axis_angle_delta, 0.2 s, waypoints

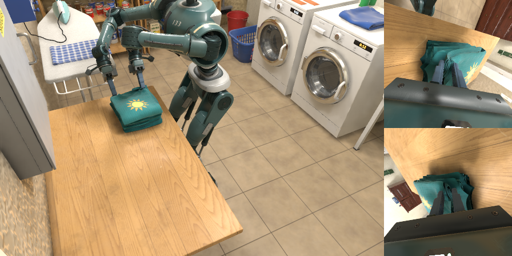R 439 -3 88, -4 68 -73, -1 -73 -68, 20. L 297 1 89, 5 67 -74, 1 74 67, 20. Base. Camera 571 1220 928, -30 -67 -68, -91 41 0

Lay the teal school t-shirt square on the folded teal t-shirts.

right position: -0.1 -0.7 0.7; rotation: -0.93 -0.36 0.03 0.3
left position: -0.1 -0.7 0.7; rotation: -0.97 -0.11 0.19 0.2
base: 0.0 0.1 0.0
